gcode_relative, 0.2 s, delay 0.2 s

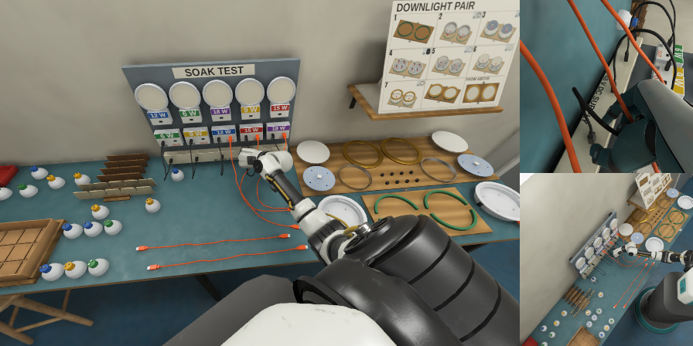R 592 -379 69, 71 -43 -56, 50 87 -3, 15, tips 15 25 124, 15 68 125, 7 43 74, -10 40 66, -21 39 59. Base. Head -36 50. Camera 54 -50 717, 52 -38 -77, -59 -81 0

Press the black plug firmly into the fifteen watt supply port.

G91 G1 X6.7 Y-3.7 Z-4.6 A0.0 B0.0 C0.0 S3.1
M100 (thumb) 0.1 -3.7 1.0
M100 (index) -0.6 5.8 1.8
M100 (middle) -0.5 -0.1 1.6
M100 (ring) -1.0 -0.1 1.2
M100 (little) 0.0 0.0 1.3
